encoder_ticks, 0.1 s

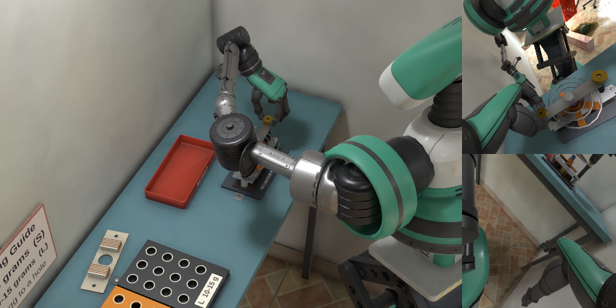R joints -41 42 3 136 43 -45 -25, 262 -200 693, 0 0 -100, 71 71 0, 96, tips 15 -12 123, 21 106 124, 4 106 125, -12 107 122, -28 104 102. L joints 90 23 -76 64 113 -106 -103, 507 82 920, 0 0 -100, 86 50 0, 19, tips 15 -29 124, 24 -62 126, 6 -63 125, -10 -40 63, -21 -40 57. Torso joints 216. Base. Camera -554 938 2123, 59 -41 -70, -57 -82 0
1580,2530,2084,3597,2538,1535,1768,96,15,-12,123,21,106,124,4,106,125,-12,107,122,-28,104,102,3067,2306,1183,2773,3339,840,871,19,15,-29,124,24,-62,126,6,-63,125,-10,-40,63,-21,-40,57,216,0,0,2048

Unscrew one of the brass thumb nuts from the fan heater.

1582,2530,2082,3595,2538,1535,1768,96,15,-12,123,21,106,124,4,106,125,-13,107,122,-28,104,102,3052,2372,1191,2849,3357,946,1024,4,16,-42,121,23,-55,124,6,-57,123,-10,-40,60,-20,-41,55,216,0,0,2048
